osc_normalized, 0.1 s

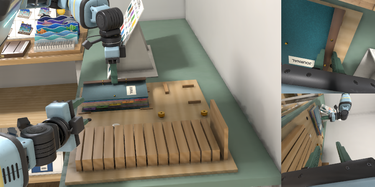R 335 -125 145, 36 93 -8, -8 12 99, 45. L 417 317 62, 0 0 -100, 0 100 0, 21. Base. Camera 446 -1199 628, 4 92 -38, 100 -6 -5

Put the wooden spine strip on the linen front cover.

[0.000, 0.000, 0.000, 0.000, 0.000, 0.000, 0.18, 0.000, 0.000, -0.015, 0.000, 0.000, 0.000, 1.00, 0.000, 0.000, 0.000]
